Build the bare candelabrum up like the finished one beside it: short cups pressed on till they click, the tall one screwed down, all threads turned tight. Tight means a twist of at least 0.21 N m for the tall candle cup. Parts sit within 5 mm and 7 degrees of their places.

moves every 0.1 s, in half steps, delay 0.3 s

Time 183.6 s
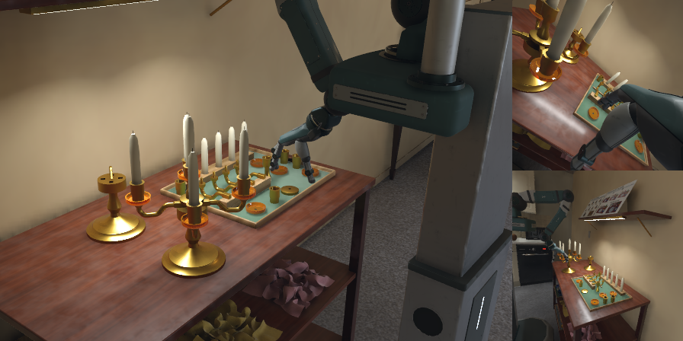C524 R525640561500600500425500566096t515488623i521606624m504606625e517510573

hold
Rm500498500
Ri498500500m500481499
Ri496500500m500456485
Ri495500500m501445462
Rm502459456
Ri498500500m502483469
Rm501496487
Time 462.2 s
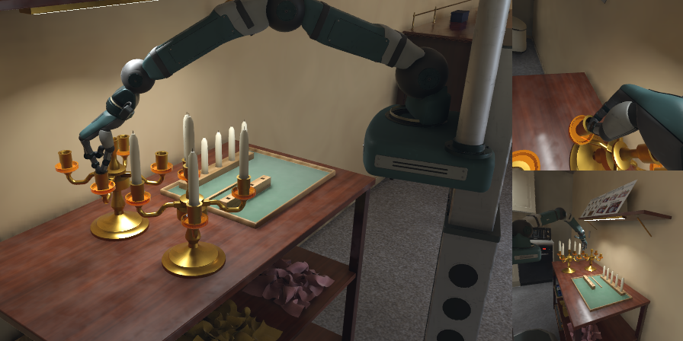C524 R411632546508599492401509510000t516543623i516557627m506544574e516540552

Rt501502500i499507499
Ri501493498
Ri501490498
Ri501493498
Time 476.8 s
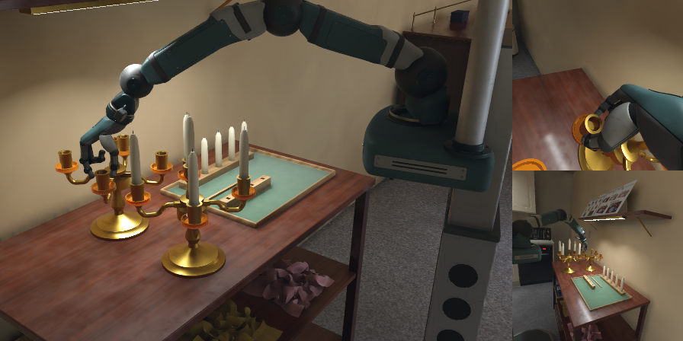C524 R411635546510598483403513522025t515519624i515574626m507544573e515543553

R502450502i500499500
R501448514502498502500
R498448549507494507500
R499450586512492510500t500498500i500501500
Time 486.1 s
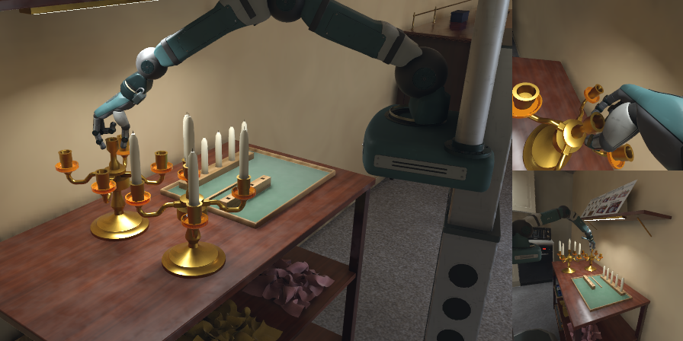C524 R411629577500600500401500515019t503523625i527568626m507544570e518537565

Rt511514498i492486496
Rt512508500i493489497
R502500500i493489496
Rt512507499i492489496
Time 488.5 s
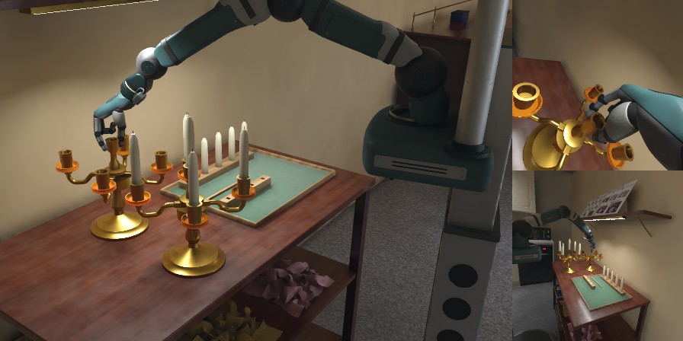C524 R411629577500600500401500515004t500533624i531560626m507544570e518537565

Rt514508498i492489495
Rt515509497i492489495
Rt515511497i492488495
Rt514512497
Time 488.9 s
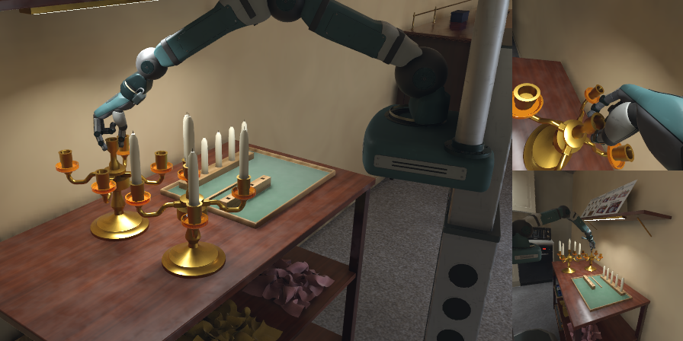C524 R411629576500600500401500515009t502530624i526563626m507544570e518537564

Rt513513497i496486496
Rt507498500i496501500
Rt505495500i497504500
Rt503495500i499504500
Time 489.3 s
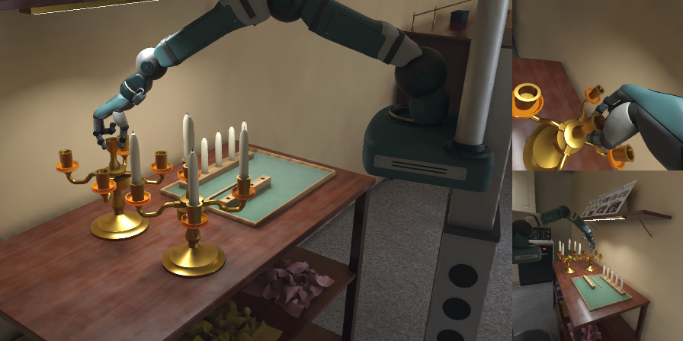C524 R411629576500600500401500515014t510526624i518566626m507544570e518537564

Rt497496500i503502500
Rt490500500i510499500
Rt484505500i515495500
Rt485508500i515492500
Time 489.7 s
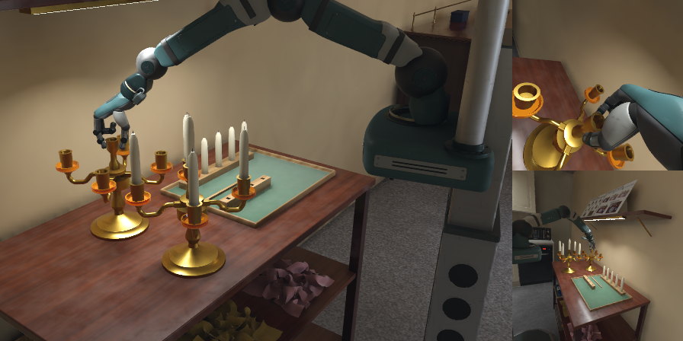C524 R411629577500600500401500515020t514522624i515570626m507544570e518537564

Rt493509500i508491499
Rt503512499i499489498
Rt510514499i492487496
Rt510513498i491486495
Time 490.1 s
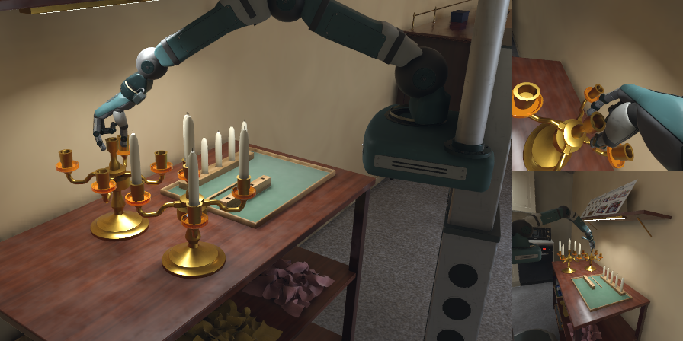C524 R411629577500600500401500515011t497527625i533563626m507544570e518537565

Rt511507500i492489497
Rt512507499i493489496
Rt512507499i492489496
Rt513508498i492489495
Rt515509497i492489495
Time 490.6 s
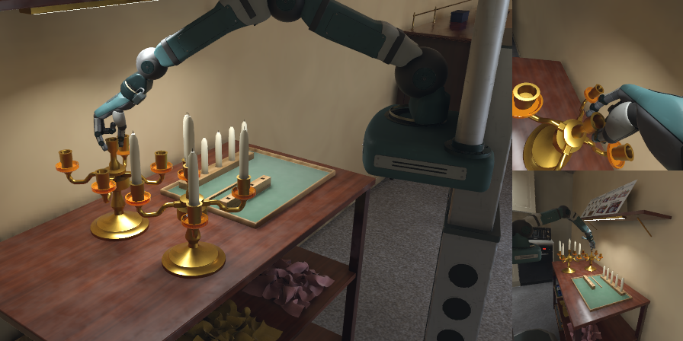C524 R411629577500600500401500515005t500533624i530561626m507544570e518537565

Rt516510497i493489495
Ri493488496
Rt514512497
Ri497486496
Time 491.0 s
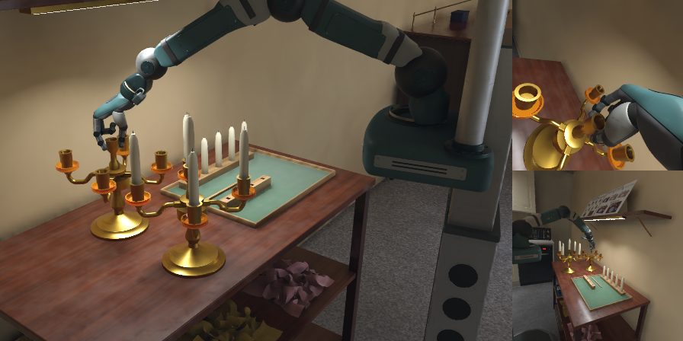C524 R411629576500600500401500515010t504529624i524564626m507544570e518537564

Rt507496500i497502500
Rt506494500i498505500
Rt502495500i500504500
Rt493498500i507501500
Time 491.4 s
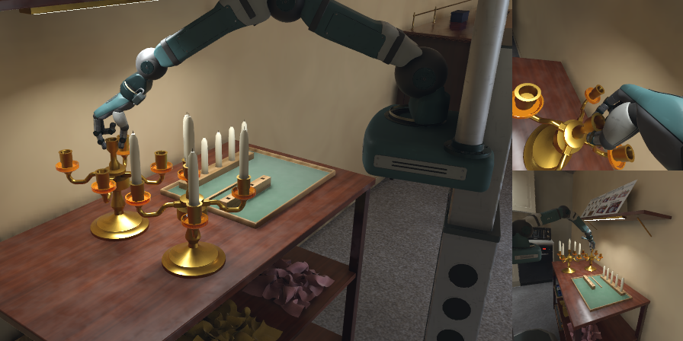C524 R411629576500600500401500515014t509526624i517566626m507544570e518537564

Rt486503500i513497500
Rt484507500i516493500
Rt489509500i511492499
Rt498510500i502490499
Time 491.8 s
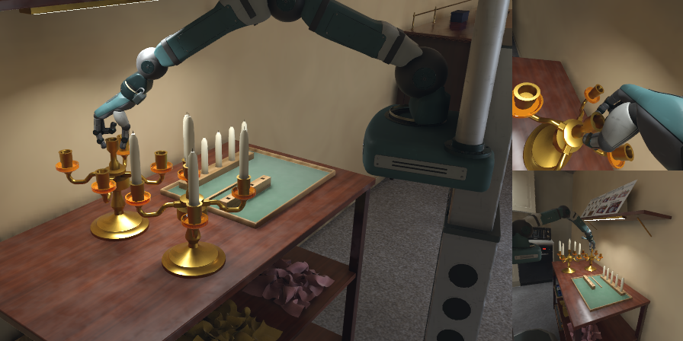C524 R411629577500600500401500515021t510521624i520570626m507544570e518537565

Rt507513499i494487497
Rt511514499i491485496
Rt512508500i493489497
hold
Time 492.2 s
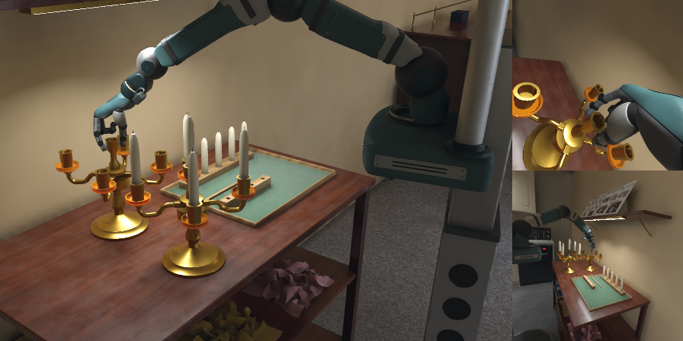C524 R411629577500600500401500515009t497529624i533562626m507544570e518537565

Rt512507499i493489496
Rt513507498i492489495
Rt514508498i491489495
Rt516508497i492489495
Rt517510497i493489495
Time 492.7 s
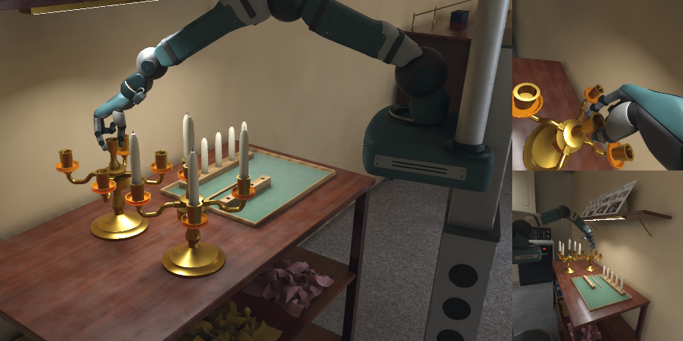C524 R411628577500600500401500515005t500533624i529561626m507544570e518537564

Rt517511497i494488496
Rt517512497
Rt512496501i496502500
Rt510494501i498504500
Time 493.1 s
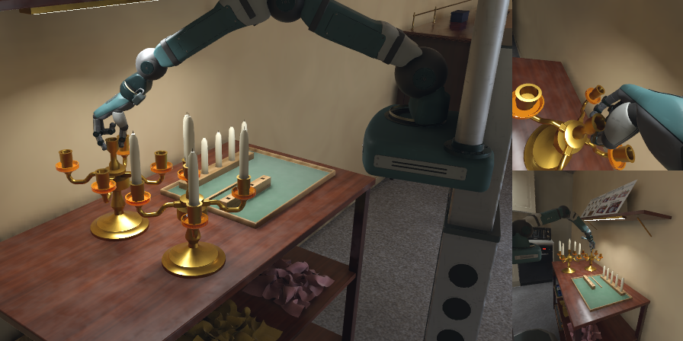C524 R411629576500600500401500514011t503528623i520565626m507544570e518537564

Rt506494501i499504500
Rt497497500i504502499
Rt489501500i511499500
Rt484506500i516494500
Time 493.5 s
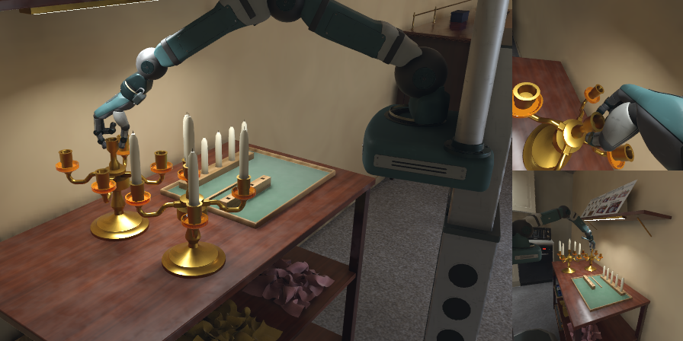C524 R411629577500600500401500515017t513524624i516568626m507544570e518537564

Rt486508500i514492500
Rt494509500i506491499
Rt504512500i497489498
Rt511514499i492486497
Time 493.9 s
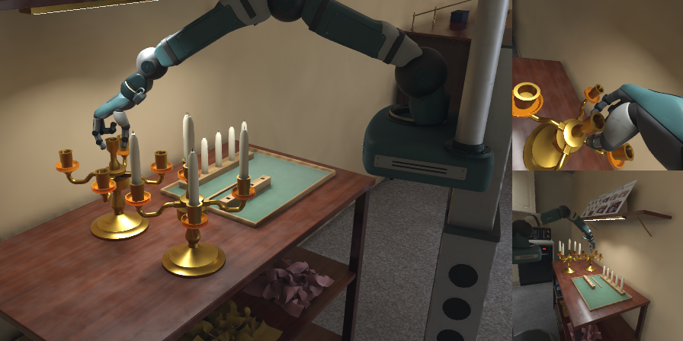C524 R411629577500600500401500515016t501524624i529567626m507544570e518537565

Rt512509500i492488497
Rt512507499
Rt512507499i492489496
Rt513508498
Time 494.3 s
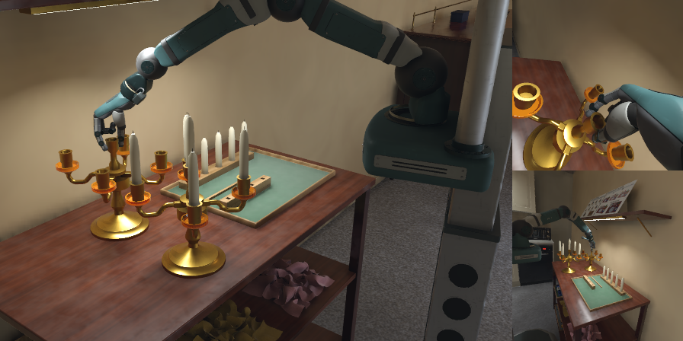C524 R411629577500600500401500515004t499533624i531560626m507544570e518537565

Rt513509498i492489495
Rt514509498i493489495
Rt514510497i492489495
Rt515511497
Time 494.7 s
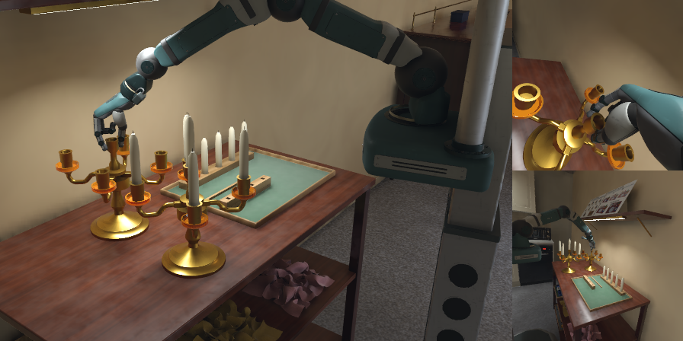C524 R411629576500600500401500515007t502531624i528561626m507544570e518537564

Ri495488495
Rt511512498i497487496
Rt510506499i498493498
Rt509496501i499502500
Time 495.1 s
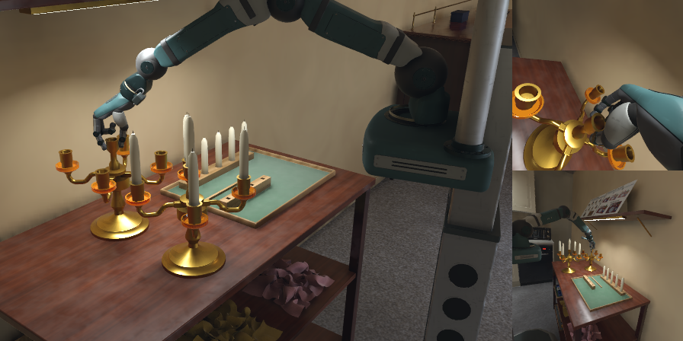C524 R411629576500600500401500515011t504528623i521565626m507544570e518537564

Rt508493501i499505500
Ri498504500
Rt503496500i498502500
Rt503498500i497501500
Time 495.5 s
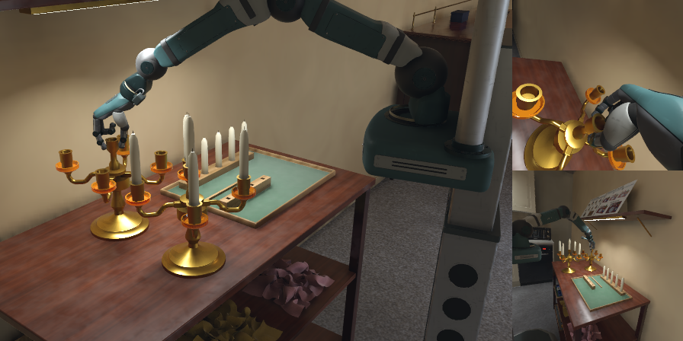C524 R411629576500600500401500514016t509525624i519567626m507544570e518537564

Rt503499500
Rt499500500i501500500
Rt501501500i500501499m500500503
Ri499502499m499499504
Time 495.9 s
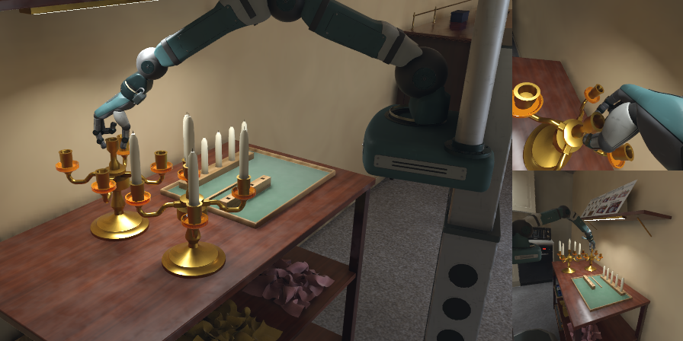C524 R411629577500600500401500515022t514520624i516570626m507544570e518537565

Rt501499500i498503500
Rt501499500
Rm500500501
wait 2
R500482500
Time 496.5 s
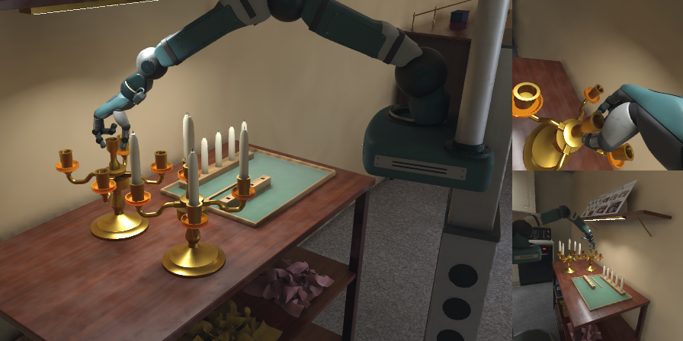C524 R411629577500600500401500515023t515520624i515574626m506543574e518537565

R500464502
R502454502
R505456505500502500500
R517458525496510503500
R535464552493520506500t500504500i500496500
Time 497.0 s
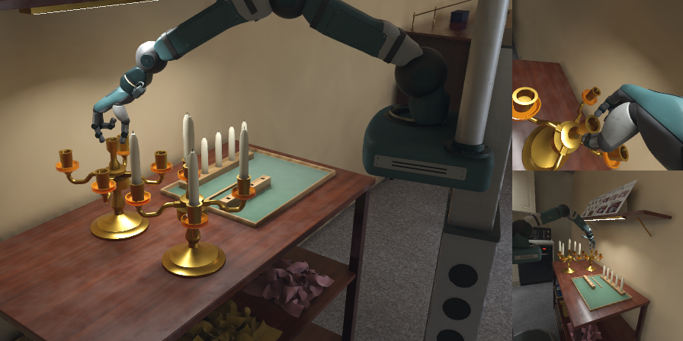C524 R411624577500600500401500515023t515520624i515574626m506543574e519535564

R555474581490530510500i500495499
R568488601486538511500i500496500
R575500609484542513500t500503499i500495499
R576508613484542513500t500499500i500501500
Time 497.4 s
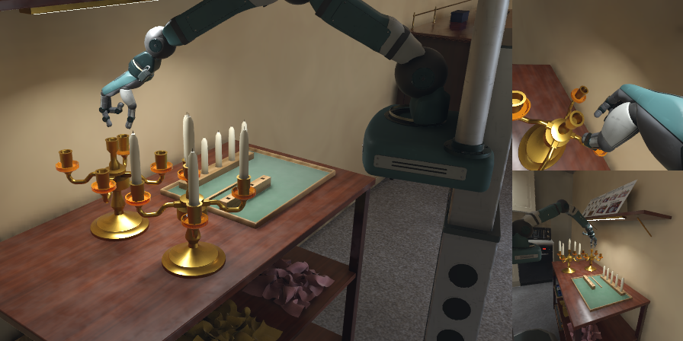C524 R416615584497600496403498525021t515522624i515572626m506543574e524528566

R579512615487542515500t500504499i501496499m500500499
R578514613487542515500t500498501i500501501m500501500
R578518611487542515500t500503500i500496500m500500499
R578522613485544515500t500508499i500492498m500500497
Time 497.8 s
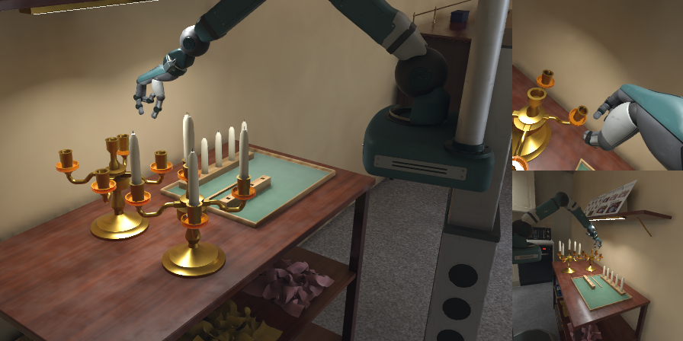C524 R431616606484598489416492554017t515524624i515569625m506543574e534518574

R576524613487544517500t500499500i500502500m500500501
R578526611489542518500t500497501
R577528609489542518500
R577530609489542518500
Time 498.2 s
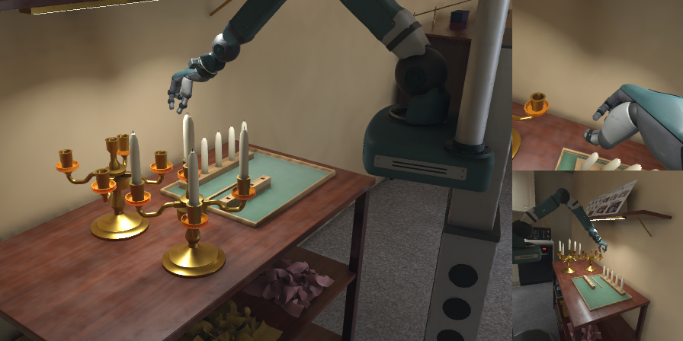C524 R449620632466593486442490581009t515529623i516563624m506543572e542515585

R577532609490540520500
R577534607492540520500
R577536607492538520500
R579540606492538522500
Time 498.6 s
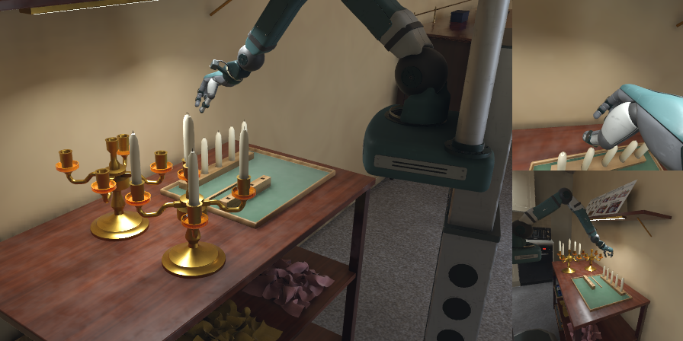C524 R463625652451587491467491594017t515524625i516569625m506544575e545517592

R577544605492538522500
R576548601494536522500
R570554594496532521500
R564558585496528519500
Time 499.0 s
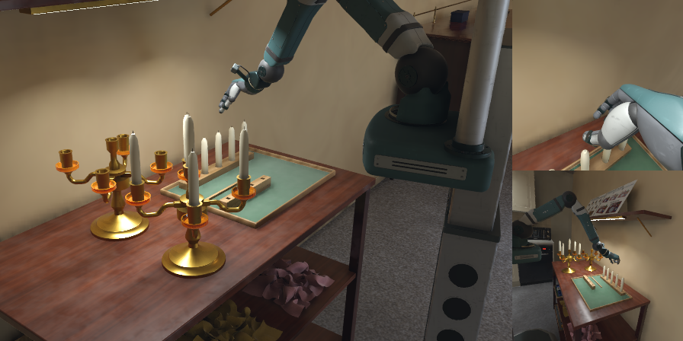C524 R480634676435576503499495600017t515524625i516569625m506544575e549526607

R545554562497520513500
R528544537500512508500
R513524516
R507508505
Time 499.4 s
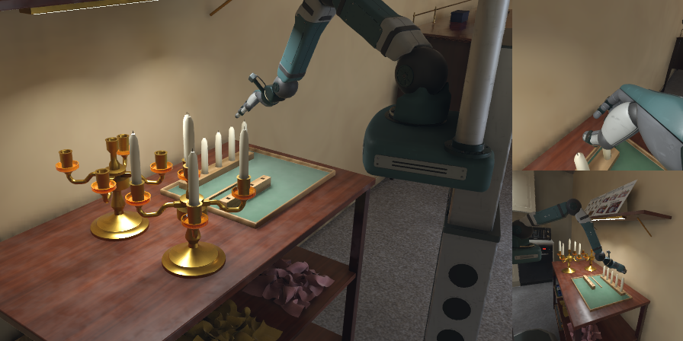C524 R491644692428568514519499598017t515524625i516569625m506544575e552535616

hold
hold
hold
hold
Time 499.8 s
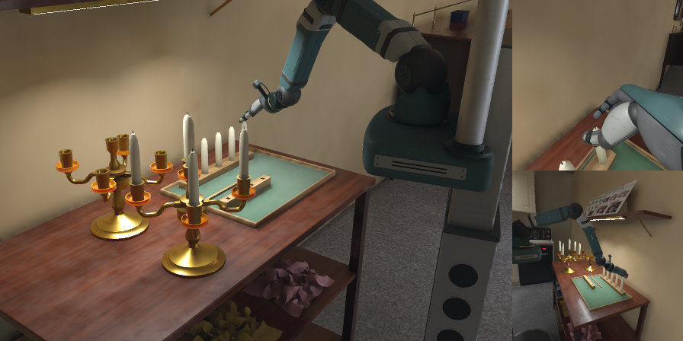C524 R494648696427566517522500598017t515524625i516569625m506544575e552541620

R502518502498500500500
R504536501
R504542499
R502536500500500500500
R502520500
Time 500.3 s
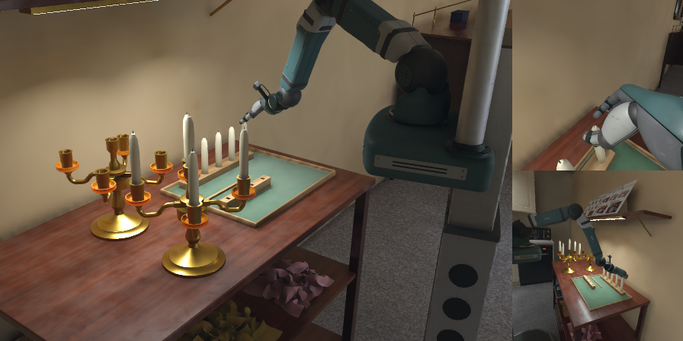C524 R494652696427566516522500597017t515524625i516569625m506544575e552544621

R502508500
hold
Rt500507500i500495500
hold
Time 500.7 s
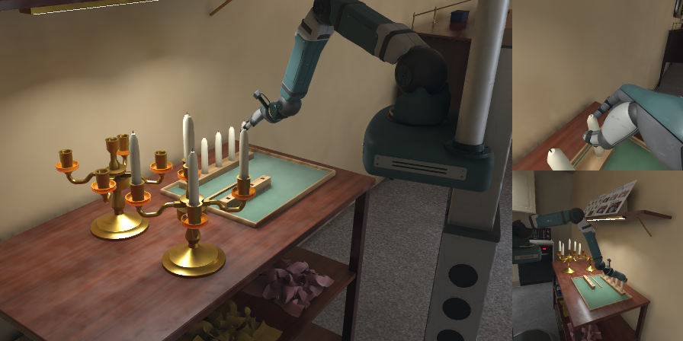C524 R495657696427566517522500597017t515524625i516569625m506544575e551548622

Rt500507500i500495500
Rt500506500i500495500
Rt500505500i500495500
Ri500494500
Rt500504499i500496499m500500499
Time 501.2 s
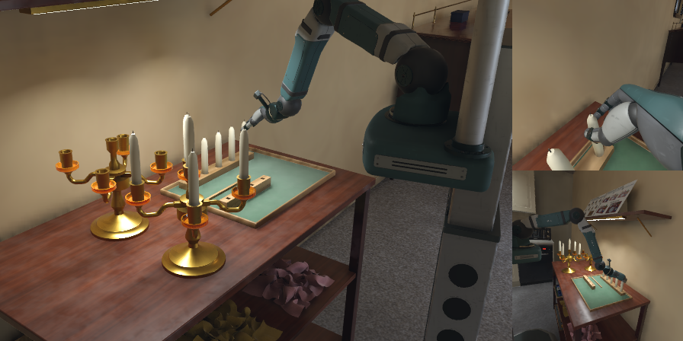C524 R495657696427566517522500597007t515532625i516564626m506544575e551548622

Rt500508497i501493497m500500497
Rt501512496i502490496
Rm500500497
Ri501489497m500500497
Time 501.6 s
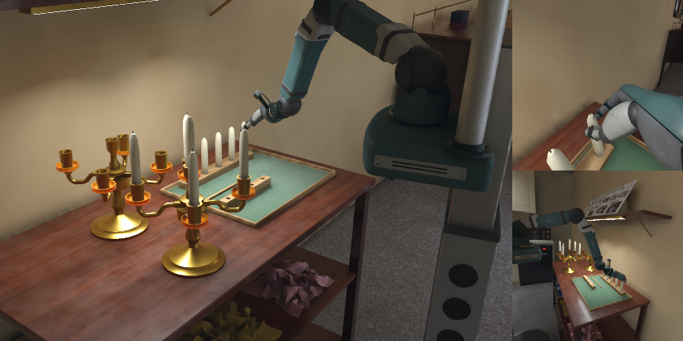C524 R495657696427566517522500597005t515533625i515562626m506544574e551548622

Rm500500497
Rm500500497
hold
Rm500500497
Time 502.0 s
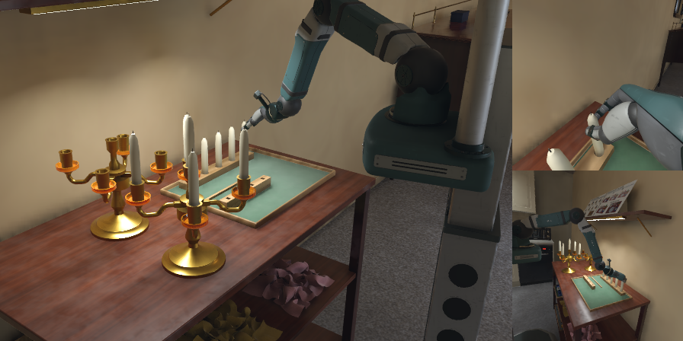C524 R495657696427566517522500597004t515534624i516562625m506544571e551548622

hold
Rm500500497
R502500500
Rm500500497
hold
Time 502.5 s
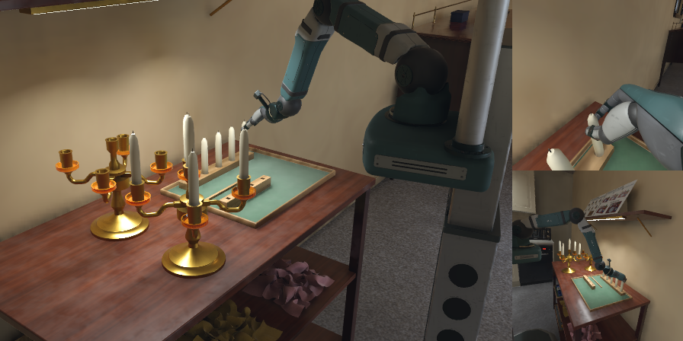C524 R495657696427566517522500597004t515534625i515562625m506544566e551548622

hold
R500482500
R500462498
R500448492500498498500
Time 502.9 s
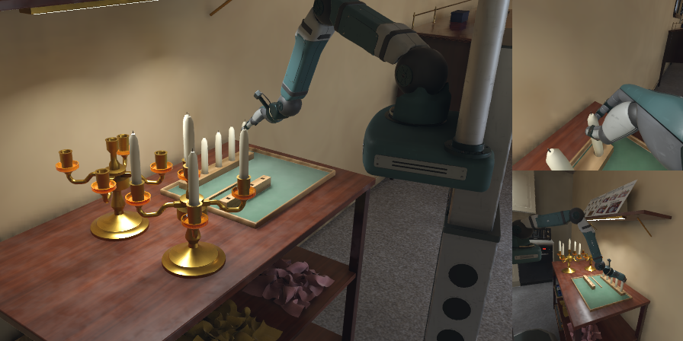C524 R495657696427566517522500597004t515534625i515562625m507544563e551548622

R498444478497496496500
R492436449494492493500
R485432417491486487500
R471432398491482487500
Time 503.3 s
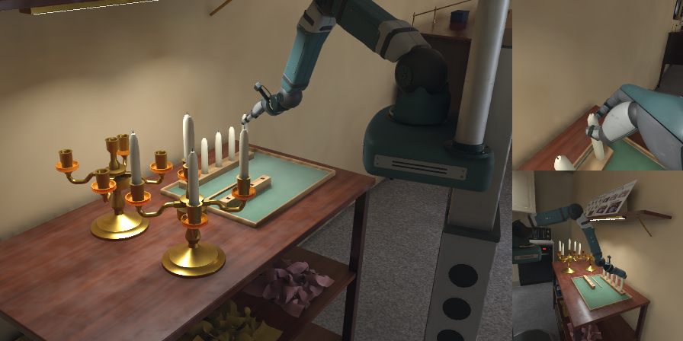C524 R495649694428567516522500598004t515534625i515562625m507544563e552542620

R455436391492480489500
R439442392493478493500
R429446394493478495500
R420450396495478497500
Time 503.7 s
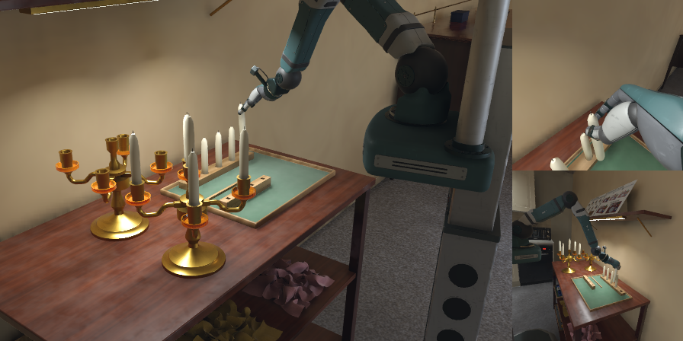C524 R491635677432573505512504599004t515534625i515562625m507544563e554525610

R414452401496478499500
R409454402496478501500
R407454403496480503500
R405456405495480503500
